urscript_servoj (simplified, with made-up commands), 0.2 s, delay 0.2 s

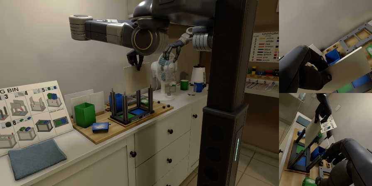R joints 97 77 -68 106 131 -87 -57, 340 -287 355, 10 29 -95, 30 90 31, 42, tips 15 18 124, 21 75 125, 4 75 125, -12 76 122, -28 78 110. L joints 16 101 -80 126 65 -100 108, 361 2 326, 5 -9 -99, -100 -1 -5, 0, tips 15 -41 124, 23 -54 126, 7 -54 125, -10 -42 56, -20 -38 53. Torso joints 667. Base. Camera -317 658 449, 69 -67 -27, -70 -71 -2
right: servoj([1.6847, 1.3375, -1.1869, 1.8467, 2.2880, -1.5108, -0.9949])
right: rq_move(143)
right: set_thumb([0.015, 0.018, 0.124])
right: set_index([0.021, 0.075, 0.125])
right: set_middle([0.004, 0.075, 0.125])
right: set_ring([-0.012, 0.076, 0.122])
right: set_little([-0.028, 0.078, 0.110])
left: servoj([0.2832, 1.7680, -1.3961, 2.1916, 1.1406, -1.7488, 1.8923])
left: rq_move(255)
left: set_thumb([0.015, -0.041, 0.124])
left: set_index([0.023, -0.054, 0.126])
left: set_middle([0.007, -0.054, 0.125])
left: set_ring([-0.010, -0.042, 0.056])
left: set_little([-0.020, -0.038, 0.053])
set_torso([0.667])
set_base([0.000, 0.000, 0.0000])

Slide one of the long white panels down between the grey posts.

right: rq_move(142)
right: set_thumb([0.015, 0.018, 0.125])
right: set_middle([0.004, 0.076, 0.125])
right: set_ring([-0.012, 0.076, 0.121])
left: servoj([0.2926, 1.7509, -1.4206, 2.2028, 1.1138, -1.7380, 1.8974])
left: set_thumb([0.021, -0.081, 0.100])
left: set_index([0.019, -0.033, 0.115])
left: set_middle([0.005, -0.037, 0.114])
left: set_little([-0.020, -0.038, 0.054])
set_base([0.000, 0.000, -0.0002])
